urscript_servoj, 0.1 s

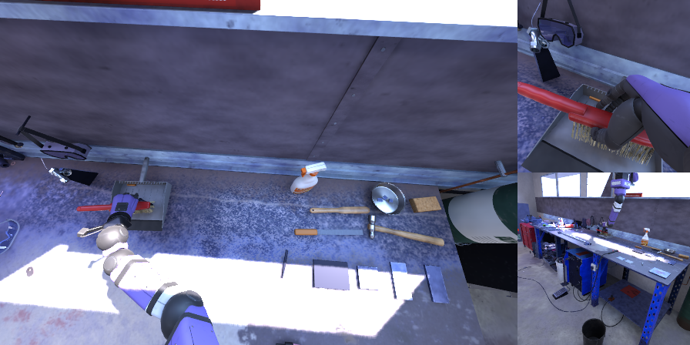R joints -68 25 63 31 -37 40, 350 581 975, 5 50 -86, 99 10 12, 30, tips 13 20 122, 24 64 123, 4 65 123, -13 64 120, -28 93 103. Torso joints 455. Base. Head 5 69. Camera 256 5 1712, 36 3 -93, 8 -100 0
servoj([-1.1835, 0.4359, 1.1052, 0.5431, -0.6379, 0.6901])
rq_move(174)
set_thumb([0.013, 0.020, 0.122])
set_index([0.024, 0.064, 0.123])
set_middle([0.004, 0.065, 0.123])
set_ring([-0.013, 0.064, 0.120])
set_little([-0.028, 0.093, 0.103])
set_torso([0.455])
set_base([0.000, 0.000, 0.0000])
set_head([0.0804, 1.2000])

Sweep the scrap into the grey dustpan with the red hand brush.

servoj([-1.1926, 0.3558, 1.3183, 0.6132, -0.7503, 0.5938])
rq_move(215)
set_thumb([0.020, 0.063, 0.103])
set_index([0.021, 0.042, 0.115])
set_middle([0.004, 0.051, 0.117])
set_ring([-0.012, 0.057, 0.118])
